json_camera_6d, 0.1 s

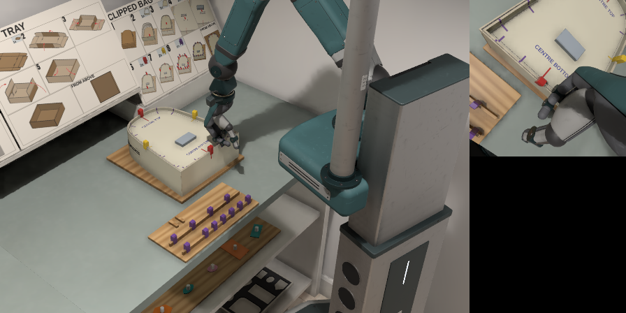R -18 -29 1801, 45 88 18, -62 16 77, 15, tips 21 9 125, 20 38 111, 6 39 61. Base. Camera 1979, 1 -80 -60
{"arm": {"position": [-0.018, -0.029, 1.801], "rotation": [-0.646, 0.456, -0.613, -0.619, 0.157, 0.769], "gripper": 0.015, "thumb": [0.021, 0.009, 0.125], "index": [0.020, 0.038, 0.111], "middle": [0.006, 0.039, 0.061]}, "base": [0.000, 0.000, 0.000]}

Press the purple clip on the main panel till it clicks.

{"arm": {"position": [-0.016, -0.019, 1.807], "rotation": [-0.646, 0.457, -0.612, -0.615, 0.163, 0.771], "gripper": 0.015, "thumb": [0.021, 0.009, 0.124], "index": [0.020, 0.038, 0.111], "middle": [0.005, 0.042, 0.066]}, "base": [0.000, 0.000, 0.000]}
